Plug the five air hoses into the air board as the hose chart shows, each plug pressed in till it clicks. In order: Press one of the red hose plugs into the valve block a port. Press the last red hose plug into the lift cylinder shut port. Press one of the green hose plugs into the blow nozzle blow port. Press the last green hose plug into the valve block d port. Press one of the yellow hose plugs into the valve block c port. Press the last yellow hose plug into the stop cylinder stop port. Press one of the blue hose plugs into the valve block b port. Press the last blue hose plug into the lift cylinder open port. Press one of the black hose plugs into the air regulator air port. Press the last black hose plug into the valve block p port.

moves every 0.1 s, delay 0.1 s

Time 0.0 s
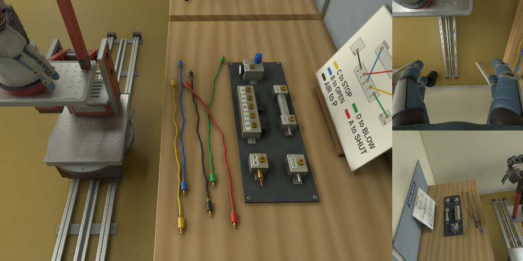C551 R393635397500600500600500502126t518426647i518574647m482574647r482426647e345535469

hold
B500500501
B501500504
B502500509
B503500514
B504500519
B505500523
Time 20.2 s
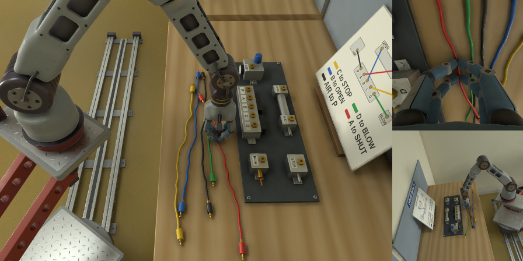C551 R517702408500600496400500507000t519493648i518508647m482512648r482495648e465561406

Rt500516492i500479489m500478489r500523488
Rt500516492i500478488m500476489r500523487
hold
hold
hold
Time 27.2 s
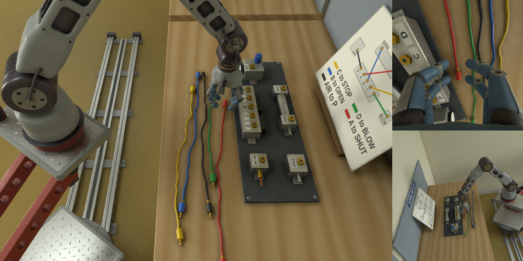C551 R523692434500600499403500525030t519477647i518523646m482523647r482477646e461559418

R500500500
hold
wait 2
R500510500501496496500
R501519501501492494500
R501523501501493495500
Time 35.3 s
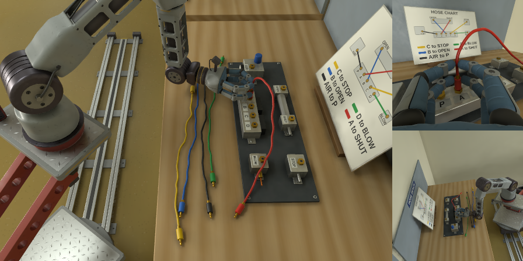C551 R544683441595502468468500405007t519487645i518510644m482514645r482485646e472588452

R474469485512510499500t500495501i500507501m500506501r500494501
R478461474521518495500t500497500r500496500
R485459468527523491500
R490462467530526488500
R493466468531527487500
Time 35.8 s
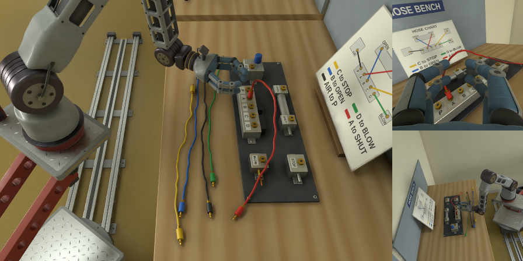C551 R532666431586508449449527418029t519477647i518523647m482523647r482477647e458569448

R495468469531526486500
R496469471530526485500
R496471472530525484500
R496473472529525483500
R496474472529525483500
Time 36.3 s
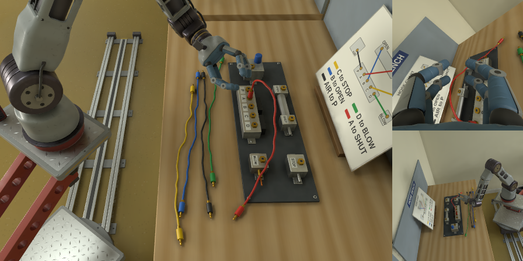C551 R528649413559527424438575478030t519477647i518523647m482523647r482477647e447554434

R497477472528526483500
R496479470527526483500
R497485469526527483500
R497489467526528483500
R498498465525529485500
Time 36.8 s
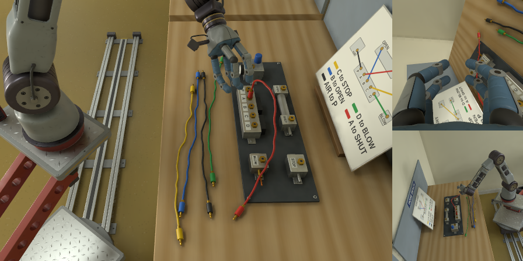C551 R525638397533553422472584546030t519477647i518523647m482523647r482477647e437545419

R498503464524530486500
R500511466523532486500
R499516467522533487500
R500522469521533488500
R501526471520534488500
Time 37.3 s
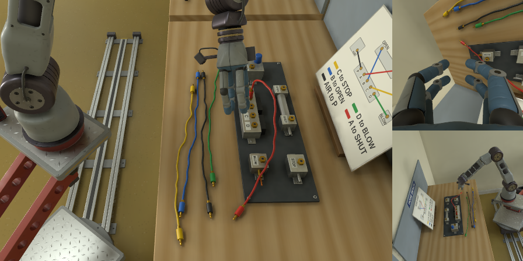C551 R524642379510580440531555578030t519477647i518523647m482523647r482477647e437544407

R502528472519535489500
R502529472519535490500
R503529473518535489500
R503529473517536490500
R503528472517537491500
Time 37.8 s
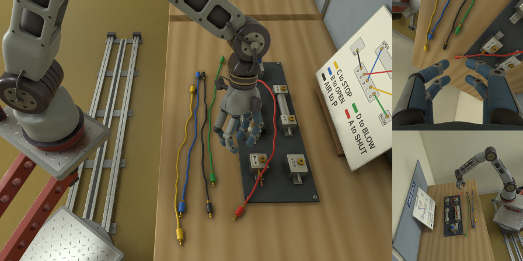C551 R525658365498596470584517551030t519477647i518523647m482523647r482477647e446548394

R503529471516537491500
R503530472515538492500
R504531472515538493500
R504534472514537494500
R503536475513535495500
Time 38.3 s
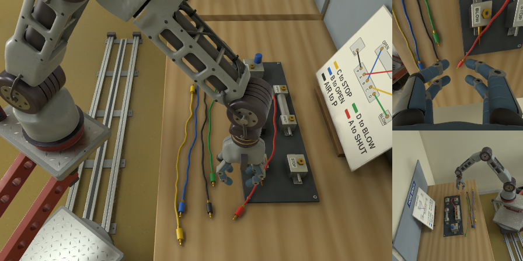C551 R527674351503600500599497483030t519477647i518523647m482523647r482477647e454556378

R503535482510525498500
R503530490506514500500
R502519497503506500500
R500506499501502500500
hold
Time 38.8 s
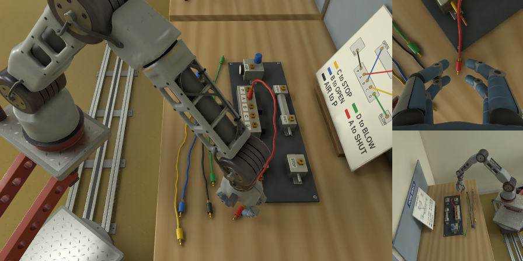C551 R529691343509599514584500445030t519477647i518523647m482523647r482477647e461565367

hold
hold
hold
R506506507495503504500t500502500i500497500m500497500r500502500
R512512513490506507500t500506500i500494500m500494500r500505500
R512515513490505506500r500509500
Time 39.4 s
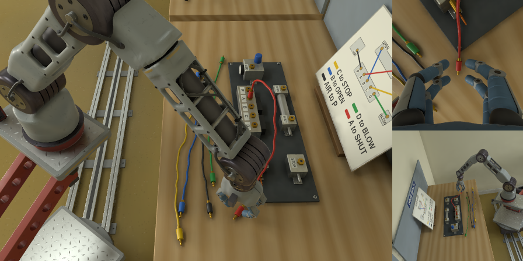C551 R529691343507599511582500443029t519477647i518523647m482523647r482477647e462566368

R507514508493503504500t500505500i500494500m500494500r500505500
R504514504496502503500t500506500i500494500m500494500r500505500
R501513502t500504499i500494498m500494498r500505499
R500509500t500514494i500479491m500479491r500520492
R499505499t500501500i500499500m500498500r500502500
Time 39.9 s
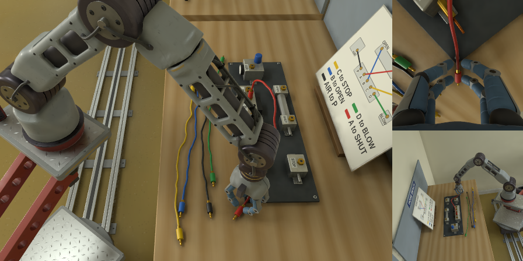C551 R533699347500600499579500439012t519486647i518514647m482514647r482485647e469571372

R495503493t500505498i500492497m500492497r500507497
R489502487t500496502i500507503m500506503r500495503
R487501484m500506502r500496502
R488501485t500496502r500496503
R493501490m500503501r500498501
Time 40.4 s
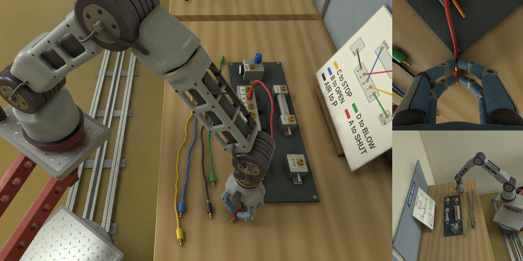C551 R529700343500600499579500439004t519489646i518509645m482510646r482489646e468571370

R497499496t500497501i500504501m500502500r500498500
R500497501t500495500i500505500m500504500r500496499
R502494502t500499500i500502500m500501500r500499499
R504489505t500497500i500504500m500503500r500496500
R505485507t500494500i500506500m500506500r500494500
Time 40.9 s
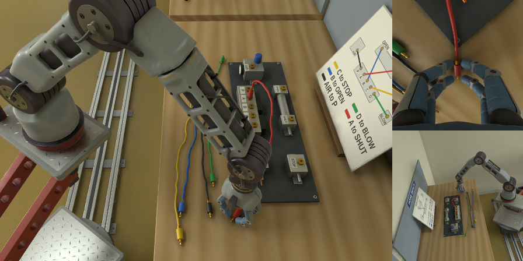C551 R527699341500600499579500439015t519484647i518515646m482516647r482485647e467570369

R505484507t500492500i500508500m500507500r500493500
R504486505m500506500
R502491503r500497500
R501497502
hold
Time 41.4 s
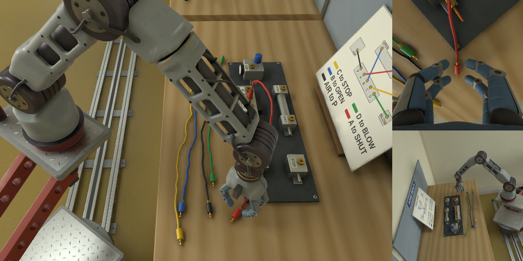C551 R530692344500600499579500439030t519477647i518523646m482522647r482478647e465567372

hold
hold
R502501503500499500500
R504504506
R505510507501498499500
R504516506
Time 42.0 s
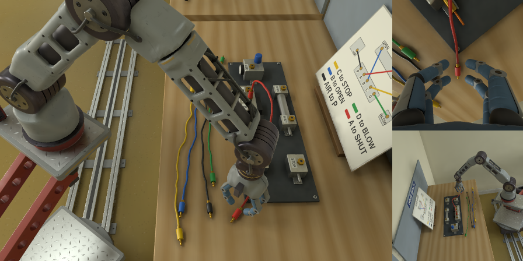C551 R531693345500600499580500440030t519477647i518523646m482523647r482477647e465567372

R502519504500499500500
R501520502t500502500i500499500m500499500r500501500
R501516500t500503499i500496499m500495499r500504499
R500511500t500508498i500489497m500488497r500511497
R500506500t500502500i500498500m500498500r500502500
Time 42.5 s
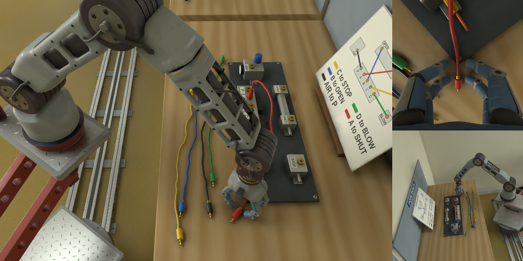C551 R532702347500600500581500441028t519478646i518522646m482522647r482478646e470572371

R500504500t500504499i500493498m500494498r500506498
Rt500515494i500477491m500480491r500520491
Rt500526487i500462479m500464479r500535479
Rt500531480i500454467m500457467r500543468
Rt500528482i500458469m500457467r500543467
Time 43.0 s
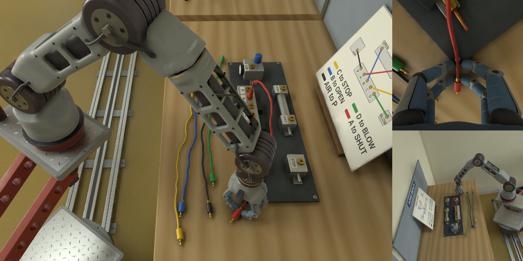C551 R532704346501600500581499441010t519488643i518514644m482513644r482487644e470573371

Rt500526484i500459468m500456466r500545466
Rt500525485i500459469m500458468r500544467
hold
hold
R501500502t501524485m500458469r500544468
R501498501t501516491i500468480m500467480r500535479
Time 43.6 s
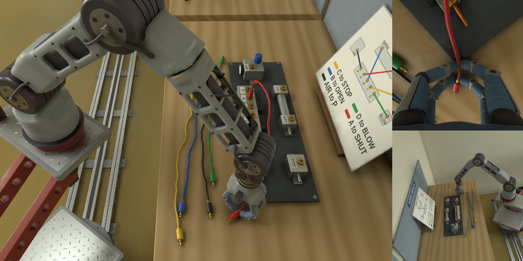C551 R531703346501600500580499441000t517495641i518510643m482510643r482488643e470573371

R501498501t501499501i500490496m500489496r500512496
R501497502t501488505i500507503m500506503r500495502
R501494504t501482506i500514504m500512503r500489503
R501491505t501480505i500517503m500515503r500488502
R501486503t500491502m500510502r500491502
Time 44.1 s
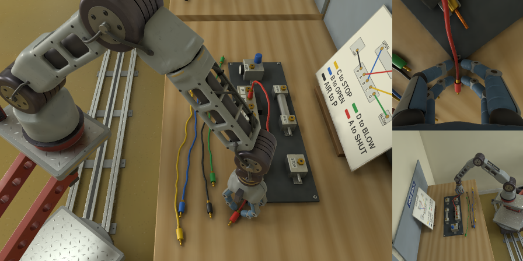C551 R532701347500600500581499441020t519481646i518517646m482517646r482483646e470572371

R501482501t500498500i500504500m500503500r500497500
R500484500t500502500i500499500
R500489500m500499500
R500495500i500498500
R500498500
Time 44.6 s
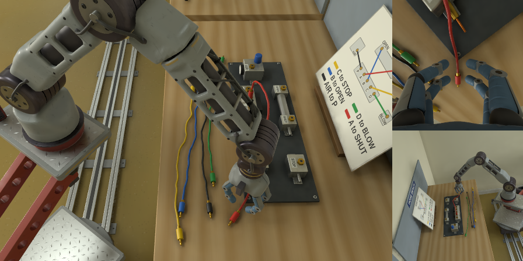C551 R532694347501600500581499441031t519477647i518524647m482523646r482477646e467568373

hold
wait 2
R497508496
R495516493500499500500
R496519494
R497518497500499500500t500502500i500498500m500499500r500501500
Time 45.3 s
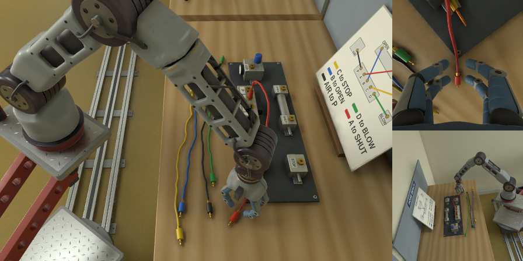C551 R531698345501600500581500442030t519477647i518523647m482523647r482477646e467569371

R498514499t500504499i500495499m500495499r500504499
R500510500t500502500i500499500m500498500r500501500
R500506500t500503499i500497499m500497499r500503499
R500505500t500511496i500485495m500485495r500515495
Rt500524489i500468484m500468484r500532484
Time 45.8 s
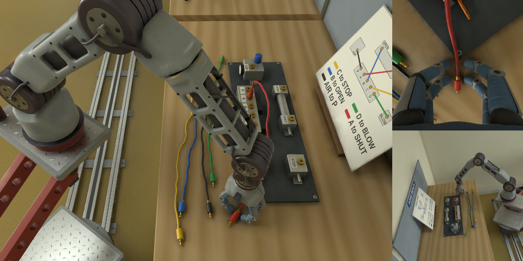C551 R530703345500600500582500442024t519479646i518520646m482520646r482480646e469572370

Rt500533481i500457471m500457471r500543472
Rt500523488i500469480m500464477r500536478
Rt500518492i500474486m500470484r500530484
Rt500526485i500464475m500459473r500540473
Rt500528482i500461470m500457469r500543469
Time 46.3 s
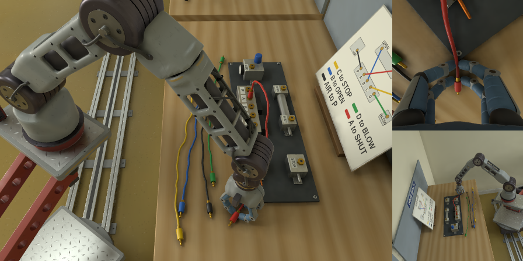C551 R530704344500600500582499442002t519491643i518509643m482513643r482488643e470573370

Rt500529481i500459469m500456467r500544468
R500502501
Rm500455467
hold
R500498501500500499500
R502480503498501495500
R505458506496504489500i500459468m500455466r500544467
R515445514493510478500
R527446524492514469500
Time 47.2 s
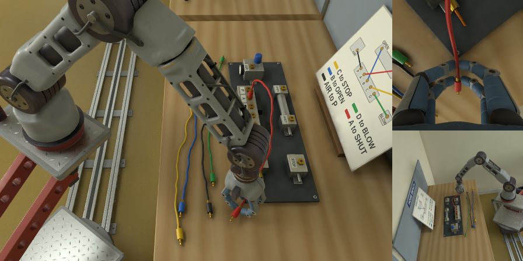C551 R531695346509600496580491440002t519491643i518509643m482512644r482488643e464566373

R537454534495511465500
R543464539499506465500
R544473544502502466500
R542479549505501468500
R536485556513501469500
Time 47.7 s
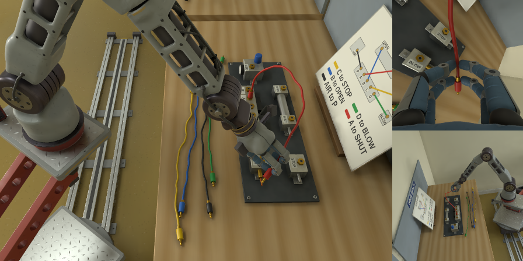C551 R552672363563577485548447430002t519491643i518509643m482512644r482488643e452553387

R530490559522502469500
R522496563529499471500
R515502566533496475500
R512507564537493478500
R513513558537491481500
